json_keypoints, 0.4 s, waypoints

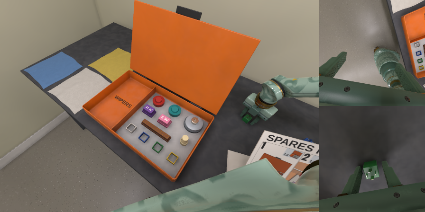R 337 -524 20, 1 0 -100, -94 -33 -1, 45. L 438 364 401, 0 0 -100, 0 -100 0, 110. Base. Head -17 54. Camera 118 -21 619, 56 -17 -81, -29 -96 0
{"right": {"points": [336.5, -523.9, 139.8, 368.2, -513.5, 19.9, 306.6, -535.0, 19.6]}, "left": {"points": [438.3, 363.8, 521.0, 438.3, 298.8, 401.0, 438.2, 428.8, 400.9]}, "base": [0.0, 0.0, 0.000], "head": [-0.299, 0.950]}

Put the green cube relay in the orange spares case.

{"right": {"points": [336.9, -523.8, 140.6, 365.2, -514.7, 20.8, 310.6, -533.8, 20.4]}, "head": [-0.296, 0.950]}
